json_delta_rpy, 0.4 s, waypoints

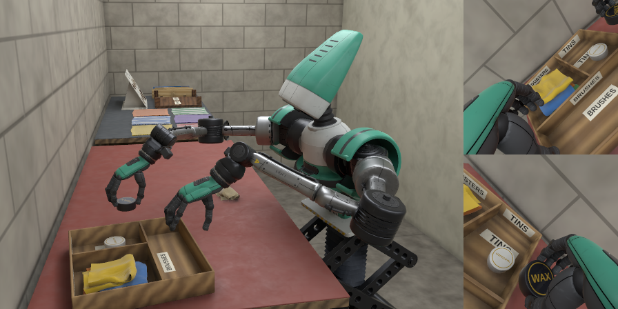R 681 -121 124, 11 1 -99, 99 6 11, 53, tips 14 14 124, 21 82 125, 4 82 125, -13 77 122, -28 79 109. L 574 180 161, 14 -3 -99, -95 26 -15, 65, tips 15 -6 125, 21 -87 126, 4 -87 126, -12 -88 122, -27 -88 110. Base. Camera 857 1188 641, -35 -89 -28, -93 36 0

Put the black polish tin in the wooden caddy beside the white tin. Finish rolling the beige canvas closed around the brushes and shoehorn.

{"right": {"position": {"x": 50.5, "y": 47.9, "z": -1.9}, "rotation": {"roll": 0.5, "pitch": 0.0, "yaw": -0.5}, "grip": 0.40, "thumb": {"thumb_x": 2.0, "thumb_y": 20.0, "thumb_z": -3.0}, "index": {"index_x": 0.3, "index_y": -11.2, "index_z": -1.1}, "middle": {"middle_x": 0.3, "middle_y": -9.2, "middle_z": -1.5}, "ring": {"ring_x": 0.0, "ring_y": -0.2, "ring_z": 0.0}, "little": {"little_x": 0.1, "little_y": -0.2, "little_z": 0.0}}, "left": {"position": {"x": -37.4, "y": 61.1, "z": 3.1}, "rotation": {"roll": 0.1, "pitch": 0.3, "yaw": -3.2}, "thumb": {"thumb_x": 0.0, "thumb_y": 0.8, "thumb_z": 0.0}, "index": {"index_x": 0.0, "index_y": 0.2, "index_z": 0.0}, "middle": {"middle_x": 0.0, "middle_y": -0.5, "middle_z": 0.0}, "ring": {"ring_x": 0.0, "ring_y": -0.2, "ring_z": 0.0}, "little": {"little_x": -0.1, "little_y": -1.0, "little_z": 0.0}}}
